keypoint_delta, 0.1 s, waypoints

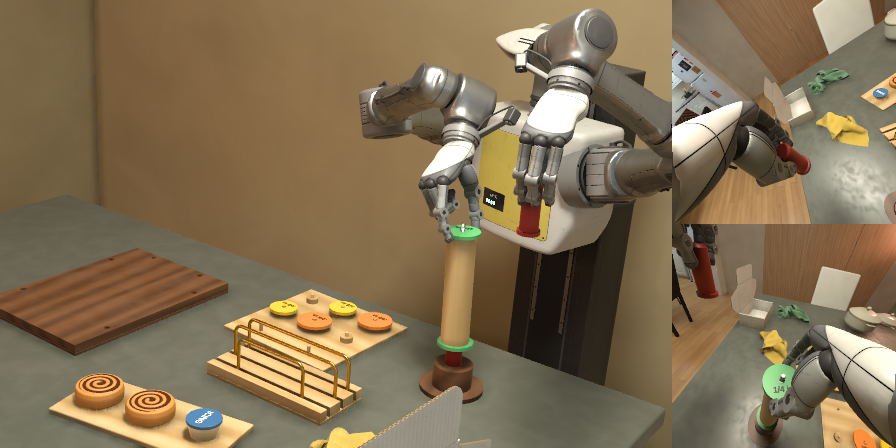R 233 534 1499, 27 91 -30, -74 0 -67, 37, tips 12 13 134, 16 84 135, 7 48 68, -11 47 60. L 301 409 1319, 0 100 0, 45 0 89, 21, tips 15 -31 134, 26 -69 136, 7 -69 135, -11 -63 132. Base. Camera 822, 2 34 94, 100 -5 0

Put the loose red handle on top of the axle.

R468499535505498501497498494t499496500i500506500m500500502r500500501 L499500501494499486508499512t500491498i499507498m500504499r500500500 B500500500
